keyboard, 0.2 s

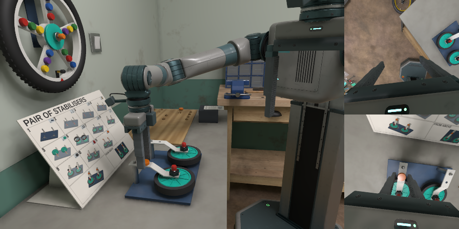R -103 345 642, 0 100 0, 23 -1 97, 42. L 243 138 400, 0 100 0, -72 0 70, 128. Base. Camera 442, -1 29 96, 100 4 0

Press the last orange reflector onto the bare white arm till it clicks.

R> d1 r2 w1
